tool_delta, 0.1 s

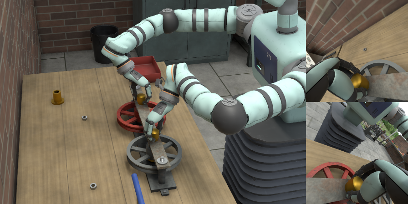R -39 858 1378, 1 100 -1, 87 -1 -49, 24, tips 12 20 104, 19 57 106, 3 56 106. L 8 858 1162, -1 100 1, 63 0 78, 23, tips 12 -21 104, 20 -58 105, 3 -57 105. Base. Camera 970, 0 53 85, 100 0 0

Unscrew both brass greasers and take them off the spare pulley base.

R499500501501501479485t501515496i499490497m501494498 L501500500500498480486t504480494i496515496m501504499 B500500500
